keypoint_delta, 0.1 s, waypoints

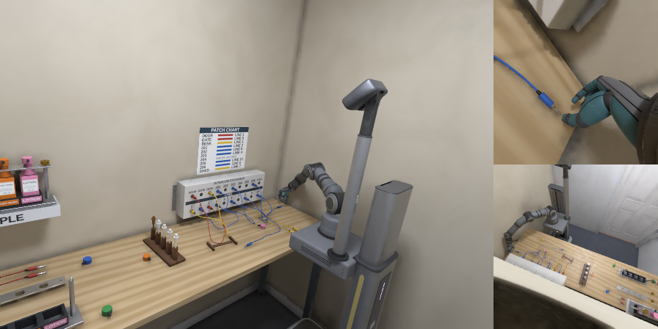R 337 727 1827, 5 100 5, -76 0 65, 16, tips 12 19 105, 13 59 105, 5 36 62. Base. Camera 777, 3 26 96, 99 -11 0

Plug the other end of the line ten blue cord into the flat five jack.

R496504495502501496496501502t500500500i500501500m500500500 B500501500
